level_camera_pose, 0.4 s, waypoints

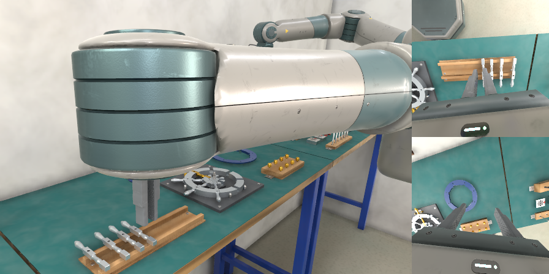R 204 228 1159, 0 100 0, 90 0 43, 87. L -103 344 571, 1 100 0, -58 0 -82, 16. Base. Camera 1186, 1 29 96, 100 -4 0
R551557540500600500590500543087 L474586393501600500442500418016 B500500500

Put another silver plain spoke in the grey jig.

L473595391500600500436500424016
